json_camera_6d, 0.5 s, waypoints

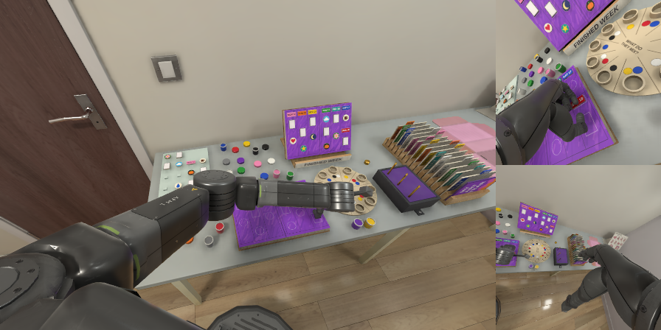R 425 -71 147, 1 69 73, 34 -68 64, 96, tips 15 -12 123, 21 106 124, 4 106 125, -13 107 122, -28 104 102. L 222 156 703, 2 75 66, 20 64 -74, 10, tips 18 -29 107, 18 -64 108, 6 -43 74, -10 -41 66, -21 -39 59. Base. Head 20 46. Camera 644, -1 -69 -72
{"right": {"position": [0.425, -0.071, 0.147], "rotation": [-0.939, -0.244, 0.243, 0.344, -0.684, 0.644], "gripper": 0.096, "thumb": [0.015, -0.012, 0.123], "index": [0.021, 0.106, 0.124], "middle": [0.004, 0.106, 0.125], "ring": [-0.013, 0.107, 0.122], "little": [-0.028, 0.104, 0.102]}, "left": {"position": [0.222, 0.156, 0.703], "rotation": [0.979, -0.151, 0.140, 0.205, 0.643, -0.738], "gripper": 0.010, "thumb": [0.018, -0.029, 0.107], "index": [0.018, -0.064, 0.108], "middle": [0.006, -0.043, 0.074], "ring": [-0.010, -0.041, 0.066], "little": [-0.021, -0.039, 0.059]}, "base": [0.000, 0.000, 0.000], "head": [0.354, 0.795]}

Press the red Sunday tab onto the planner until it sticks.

{"right": {"position": [0.425, -0.071, 0.146], "rotation": [-0.939, -0.244, 0.243, 0.344, -0.684, 0.643], "gripper": 0.096, "thumb": [0.015, -0.012, 0.123], "index": [0.021, 0.106, 0.124], "middle": [0.004, 0.106, 0.125], "ring": [-0.013, 0.107, 0.122], "little": [-0.028, 0.104, 0.102]}, "left": {"position": [0.221, 0.160, 0.707], "rotation": [0.979, -0.150, 0.140, 0.204, 0.643, -0.738], "gripper": 0.010, "thumb": [0.018, -0.029, 0.107], "index": [0.017, -0.065, 0.109], "middle": [0.006, -0.043, 0.074], "ring": [-0.010, -0.041, 0.066], "little": [-0.021, -0.039, 0.059]}, "base": [0.000, 0.000, 0.000], "head": [0.354, 0.795]}
